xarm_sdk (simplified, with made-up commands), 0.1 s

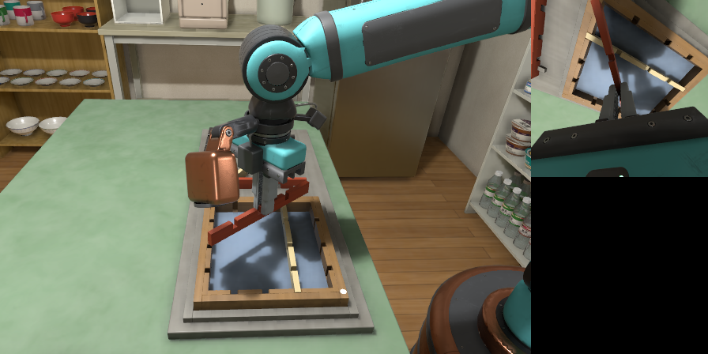R 681 277 893, 1 2 -100, -88 48 0, 7. Camera 544 765 1264, 23 -81 -53, -96 -29 4
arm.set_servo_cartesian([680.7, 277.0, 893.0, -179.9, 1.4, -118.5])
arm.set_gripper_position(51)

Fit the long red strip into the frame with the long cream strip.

arm.set_servo_cartesian([705.0, 306.4, 884.4, -180.3, 1.9, -84.5])
arm.set_gripper_position(0)
